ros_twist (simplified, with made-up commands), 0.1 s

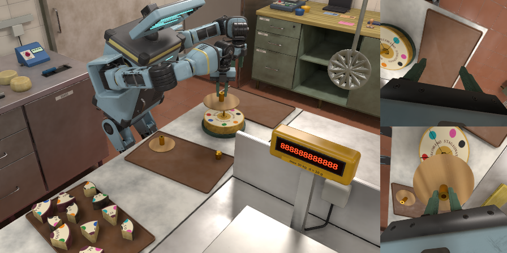R 486 -14 226, 0 -1 -100, 87 49 0, 23. L 406 311 211, 0 0 -100, 1 100 0, 81. Base. Camera 1150 -1347 1003, -45 71 -54, 85 53 -1

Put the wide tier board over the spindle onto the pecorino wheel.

right_twist: {linear: {x: 0.000, y: 0.054, z: -0.016}, angular: {x: 0.00, y: 0.00, z: 0.00}}
right_gripper: {position: 0.013}
left_twist: {linear: {x: 0.000, y: 0.000, z: 0.000}, angular: {x: 0.00, y: 0.00, z: 0.00}}
left_gripper: {position: 0.081}
cmd_vel: {linear: {x: 0.000, y: 0.000}, angular: {z: 0.00}}
